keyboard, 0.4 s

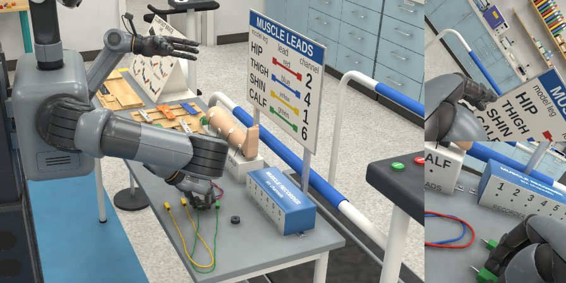R -31 923 1401, 6 98 19, 100 -7 3, 10, tips 17 32 124, 25 60 125, 6 57 125, -13 40 67. L -90 551 1720, 77 2 -63, -62 -21 -76, 96, tips 17 13 122, 29 -106 123, 6 -107 125, -18 -107 121. Base. Camera 941, 0 46 89, 100 0 0

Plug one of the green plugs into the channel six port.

R> x10 thumb 5 36 -20 index -2 -16 -8 middle 0 -17 -10 ring 0 0 -3
